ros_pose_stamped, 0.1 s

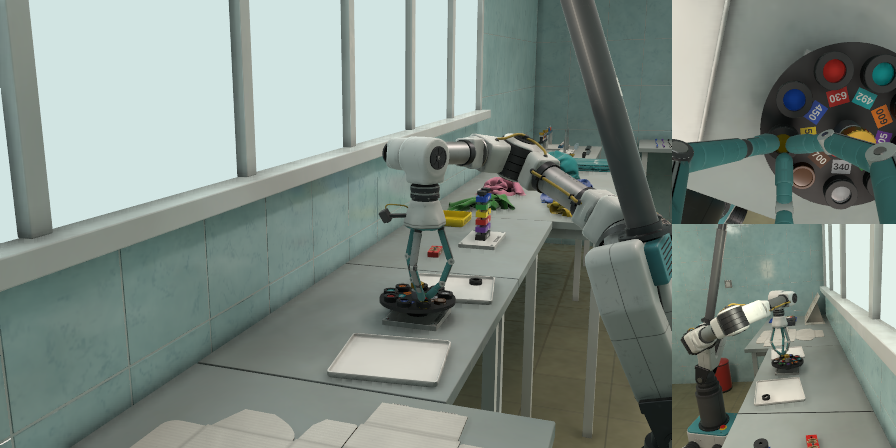R 515 -39 895, 0 0 -100, 2 -100 0, 7, tips 0 -11 198, 8 4 198, -8 5 198. Base. Camera -80 1295 1361, 51 -84 -21, -86 -51 -2
pose: {position: {x: 0.5147, y: -0.0392, z: 0.8949}, orientation: {x: -1.000, y: -0.008, z: -0.001, w: 0.001}}
gripper: {position: 0.0069}
thumb: {thumb_x: 0.0000, thumb_y: -0.0115, thumb_z: 0.1984}
index: {index_x: 0.0075, index_y: 0.0045, index_z: 0.1979}
middle: {middle_x: -0.0080, middle_y: 0.0048, middle_z: 0.1978}
base: {forward: 0.0000, left: 0.0000, turn_left: 0.000}

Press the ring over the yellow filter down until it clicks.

pose: {position: {x: 0.5147, y: -0.0392, z: 0.8948}, orientation: {x: -1.000, y: -0.008, z: -0.001, w: 0.001}}
gripper: {position: 0.0115}
thumb: {thumb_x: 0.0000, thumb_y: -0.0144, thumb_z: 0.1994}
index: {index_x: 0.0125, index_y: 0.0075, index_z: 0.1999}
middle: {middle_x: -0.0130, middle_y: 0.0068, middle_z: 0.1998}
